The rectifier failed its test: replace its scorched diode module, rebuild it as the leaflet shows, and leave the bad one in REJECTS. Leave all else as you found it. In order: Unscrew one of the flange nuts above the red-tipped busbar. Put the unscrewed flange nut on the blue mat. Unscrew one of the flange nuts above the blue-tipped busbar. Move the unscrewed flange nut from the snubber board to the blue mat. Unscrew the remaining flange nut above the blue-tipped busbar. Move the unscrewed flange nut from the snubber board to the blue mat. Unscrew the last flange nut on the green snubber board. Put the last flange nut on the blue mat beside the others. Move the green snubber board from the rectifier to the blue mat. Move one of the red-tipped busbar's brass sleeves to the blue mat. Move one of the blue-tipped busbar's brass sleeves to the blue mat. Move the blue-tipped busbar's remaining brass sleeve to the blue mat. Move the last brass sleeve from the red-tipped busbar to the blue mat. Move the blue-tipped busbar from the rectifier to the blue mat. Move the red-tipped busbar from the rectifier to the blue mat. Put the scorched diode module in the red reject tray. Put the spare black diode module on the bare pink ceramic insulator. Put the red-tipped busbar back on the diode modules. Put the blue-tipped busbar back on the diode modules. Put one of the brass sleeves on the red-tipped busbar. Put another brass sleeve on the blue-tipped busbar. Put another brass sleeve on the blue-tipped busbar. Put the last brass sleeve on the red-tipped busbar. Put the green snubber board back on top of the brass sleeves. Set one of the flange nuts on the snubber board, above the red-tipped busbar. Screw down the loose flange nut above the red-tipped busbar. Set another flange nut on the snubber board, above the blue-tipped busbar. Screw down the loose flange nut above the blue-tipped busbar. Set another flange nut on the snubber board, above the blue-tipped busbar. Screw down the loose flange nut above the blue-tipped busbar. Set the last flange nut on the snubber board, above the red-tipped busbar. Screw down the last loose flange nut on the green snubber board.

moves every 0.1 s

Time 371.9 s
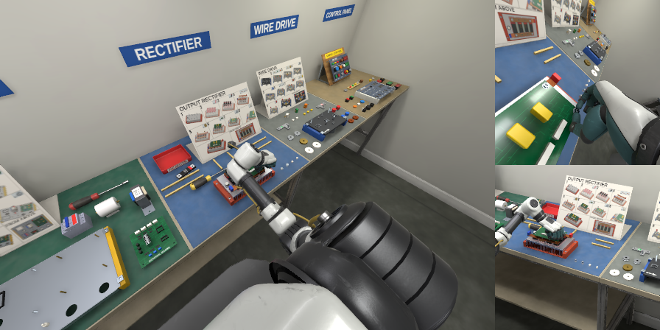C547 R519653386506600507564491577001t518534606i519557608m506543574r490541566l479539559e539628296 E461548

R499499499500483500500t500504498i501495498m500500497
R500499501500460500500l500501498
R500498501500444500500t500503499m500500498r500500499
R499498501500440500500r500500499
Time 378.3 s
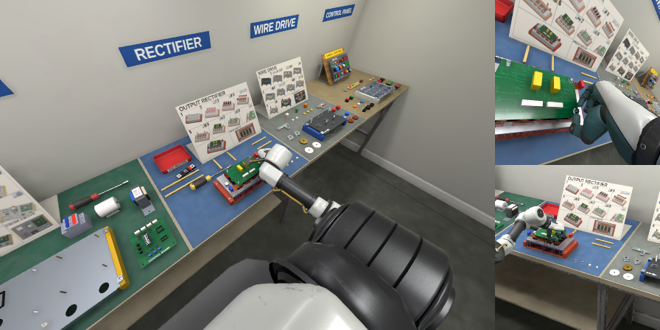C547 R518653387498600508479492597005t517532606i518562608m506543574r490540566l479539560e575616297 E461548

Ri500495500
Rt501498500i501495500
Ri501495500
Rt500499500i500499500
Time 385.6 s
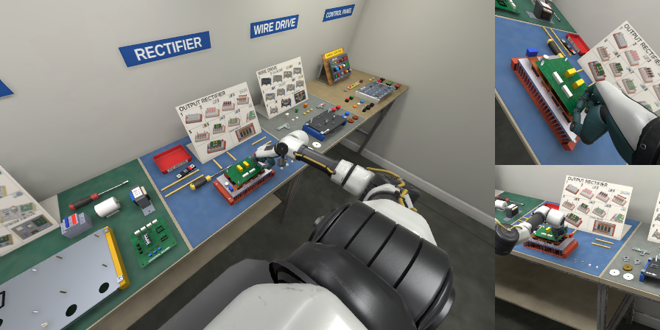C547 R517653387493600503407492535001t517535606i519557608m507544567r490542559l479541554e587594313 E461548

R499499499499472501500
R499499499500483501500
hold
hold
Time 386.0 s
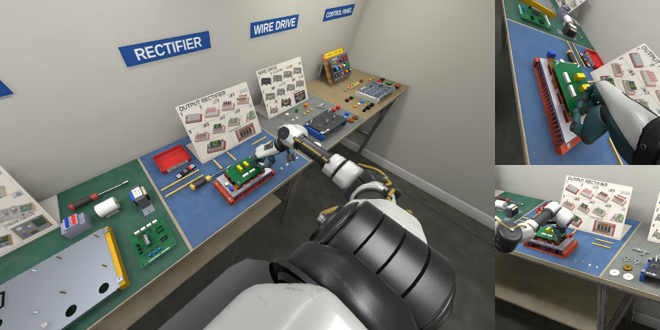C547 R517653387491600501401491510001t517535606i519557608m507544567r490542559l479541554e581597316 E461548

R499494498
R500489499
R502483502500503500500
R505483507500508500500
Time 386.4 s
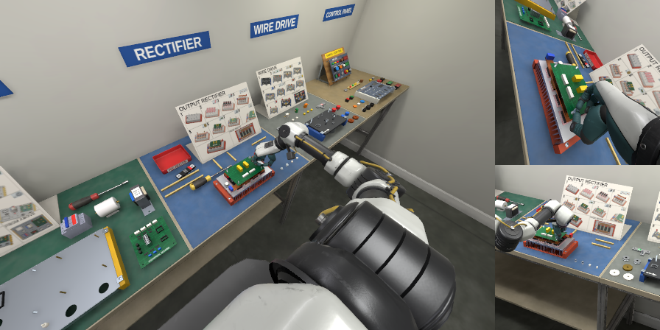C547 R517650387491600501401491511001t517534606i519557608m507544567r490542559l479541554e583594317 E461548

R513492515500517500500
R520504524500526500500
R527511529500533500500
R531513531500537500500
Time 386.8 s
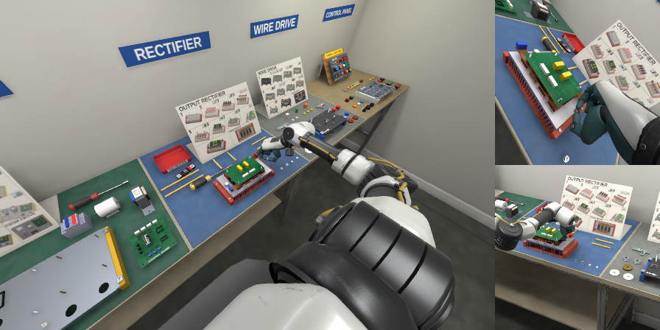C547 R525650397492600503410492544001t517534606i519557608m507544567r490542559l479541554e586591316 E461548

R535514529501539499500
R537514526501539499500
R540514522501539500500
R543513519501538500500
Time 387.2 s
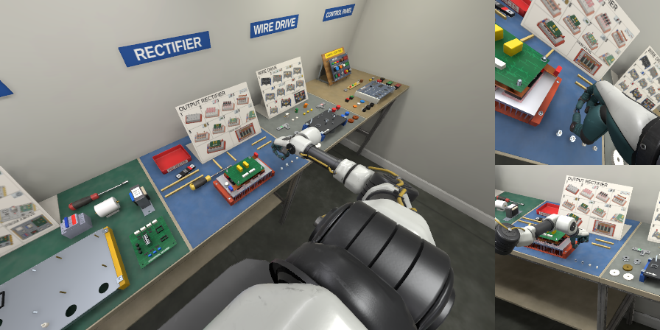C547 R540656409495600506447492584001t517534606i519557608m507544567r490542559l479541554e586595312 E461548

R545514514501538499500
R543514511501535499500
R534519508500527499500
R521522505500518499500
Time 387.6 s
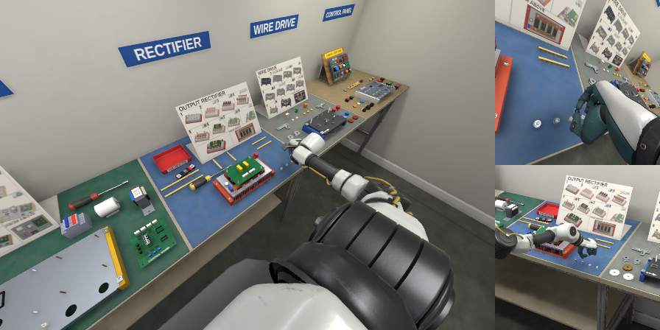C547 R558663414498600508491492599001t517534606i519557608m507544567r490542559l479541554e583601310 E461548

R509518501500509499500
R502510499
R500503499501501499500
hold
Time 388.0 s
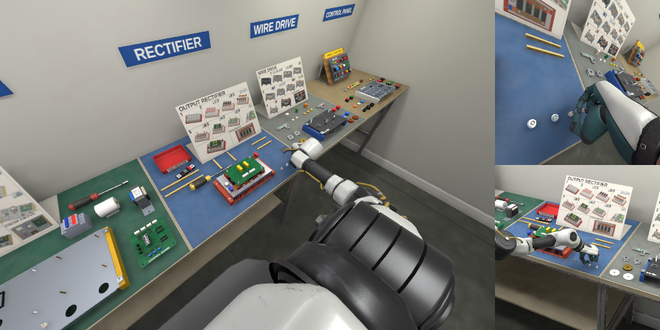C547 R561669415500600508499492600001t517534606i519557608m507544567r490542559l479541554e579605309 E461548

hold
hold
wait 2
R498497499
hold
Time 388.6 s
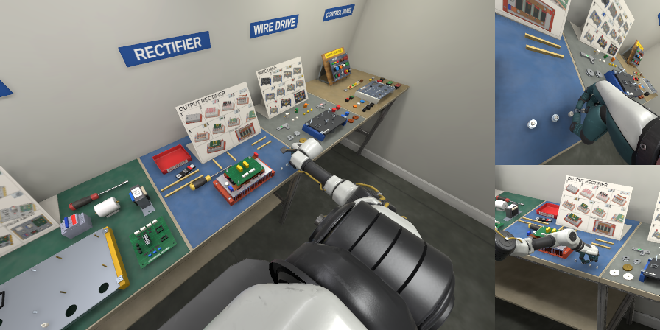C547 R560669415500600509500491600001t517534606i519557608m507544567r490542559l479541554e579605309 E461548

hold
hold
R500504499
R500509499
R499510499
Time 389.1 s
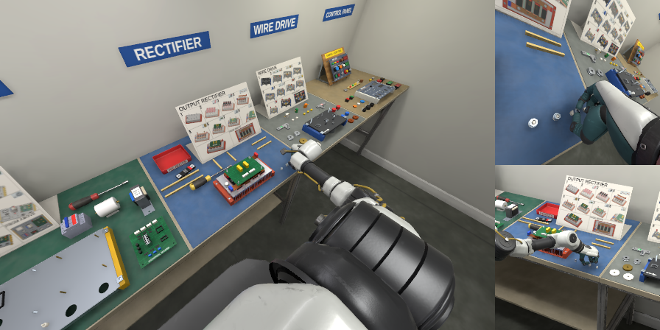C547 R561671415500600509500491600001t517534606i519557608m507544567r490542559l479541554e577607309 E461548

R499507499
hold
hold
hold
Ri500498499
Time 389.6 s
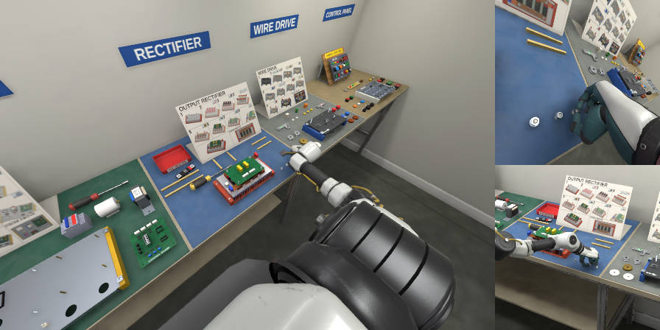C547 R561673415500600509500491600001t517534606i519557608m507544567r490542559l479541554e576608309 E461548

Rt500499500i500499500
Rt500498500i500502500
Rt500495502i500505500
Rt500496500
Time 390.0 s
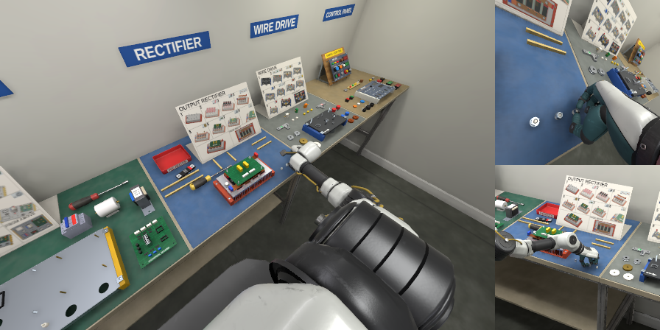C547 R561673415500600509500491600005t517532607i519559608m507544567r490542559l479541554e576608309 E461548

Rt500499500i499504500m500500502r500500502l500500502
Rm500499505r500499504l500499504
Rm500499505r500499505l500499504
R499496499m499500504r500499504l500499503
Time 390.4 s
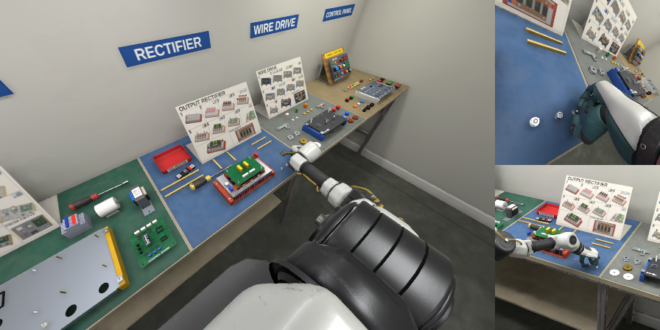C547 R561673415500600509500491600007t517531607i518563608m507543571r491541563l479540557e576608309 E461548

R499492499m499500503
R493484497r500500502l500500501
R482474495500502500500
R467470492500504500500
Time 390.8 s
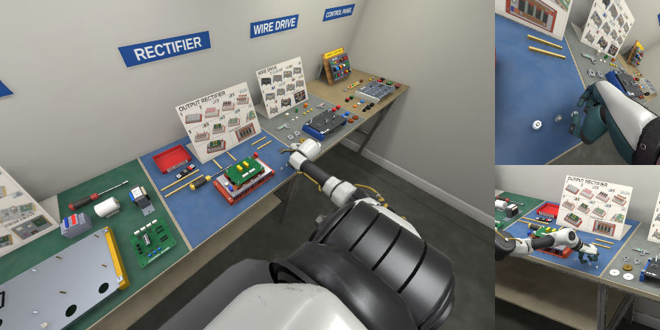C547 R557667414500600509501491600007t517531607i518563608m506543574r491540566l478539559e578606308 E461548

R454474489500505500500l501500501
R445478487499506500500
R442478488499506500500
R443478488500506499500
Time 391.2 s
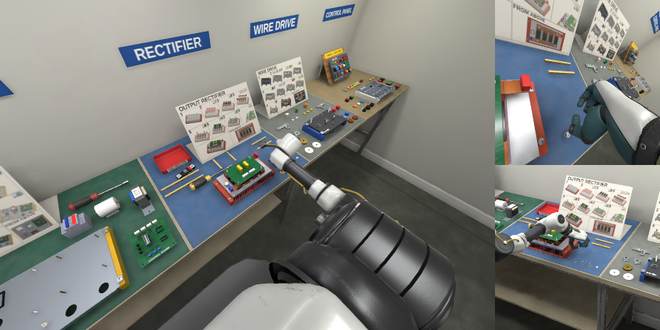C547 R537657409500600508509492599007t517531607i518563608m506543574r491540566l479539560e570613308 E461548

R443479487500507499500
R444479487500507500500
R445478488500506500500
R454486489500505500500
